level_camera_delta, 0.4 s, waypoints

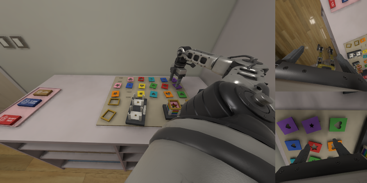R 262 377 552, -4 100 -2, 20 -1 -98, 76. L -470 -26 41, 0 100 0, 64 0 77, 110. Base. Head -50 40. Camera 1314, 0 64 76, 100 0 0

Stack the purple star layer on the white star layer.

R551524532501493501500 L500500500 B500500500
